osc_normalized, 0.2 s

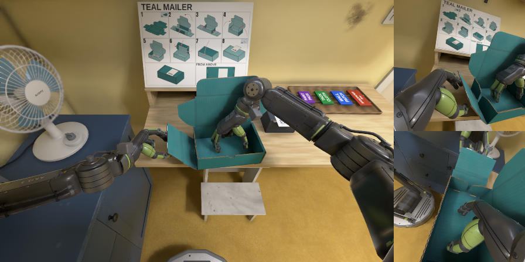R 476 -122 893, -27 -25 -93, 9 96 -28, 79, tips 15 0 124, 23 94 126, 6 93 125, -10 40 66, -21 39 59. L 441 100 947, 26 -74 -62, -97 -21 -14, 45, tips 15 -16 124, 24 -77 125, 6 -77 125, -10 -40 66, -21 -39 60. Base. Head 0 49. Camera 98 3 1409, 66 0 -75, 0 -100 0

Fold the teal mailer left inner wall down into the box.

[0.000, 0.000, 0.000, 0.000, 0.000, 0.000, -0.69, 0.000, 0.000, 0.000, 0.000, 0.000, 0.000, 0.000, 0.000, 0.000, 0.000, 0.000, 0.000, 0.000, 0.000, 0.000, 0.010, -0.114, 0.093, 0.191, -0.027, 0.006, 0.05, 0.000, 0.000, 0.000, 0.000, 0.000, 0.000, 0.000, 0.000, 0.000, 0.000, 0.000, 0.000, 0.000, 0.000, 0.000, 0.000, 0.000, 0.000, 0.000, 0.000]
